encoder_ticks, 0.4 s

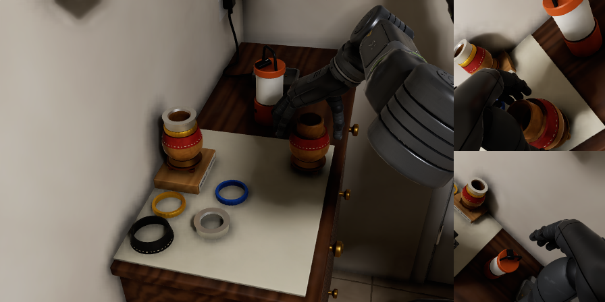R joints 153 42 -91 102 -75 98 -120, 405 -165 306, 0 0 -100, 100 0 0, 96, tips 15 -12 123, 21 106 124, 4 106 125, -13 107 122, -28 104 102. L joints 131 18 -98 117 83 -75 87, 410 -33 85, -2 1 -100, -97 26 2, 80, tips 15 1 125, 21 -94 125, 4 -94 125, -12 -94 122, -27 -93 108. Torso joints 203. Camera 466 739 622, 10 -79 -60, -99 -9 -5
3786,2530,1010,3204,1199,3163,685,96,15,-12,123,21,106,124,4,106,125,-13,107,122,-28,104,102,3536,2256,938,3374,2996,1192,3033,80,15,1,125,21,-94,125,4,-94,125,-12,-94,122,-27,-93,108,203

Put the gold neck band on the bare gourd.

3786,2530,1010,3205,1199,3163,686,96,15,-12,123,21,106,124,4,106,125,-13,107,122,-28,104,102,3568,2267,977,3333,3055,1164,2974,80,15,2,124,21,-95,125,4,-95,125,-12,-95,122,-27,-95,107,203
